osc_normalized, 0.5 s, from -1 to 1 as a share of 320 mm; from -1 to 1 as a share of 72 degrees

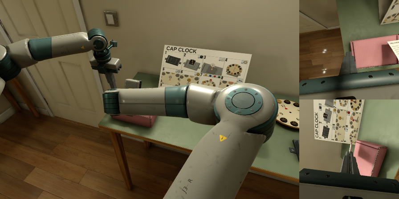R 700 -44 170, 85 3 -53, -53 -2 -85, 0. L 739 144 136, 15 1 -99, 4 -100 0, 0. Base. Camera 166 -305 644, 69 31 -65, 37 -93 -4

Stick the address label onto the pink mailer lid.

[-0.019, 0.134, -0.137, -0.007, -0.003, -0.004, 1.00, 0.015, -0.098, -0.027, 0.000, 0.000, 0.000, 1.00, 0.000, 0.000, 0.000]
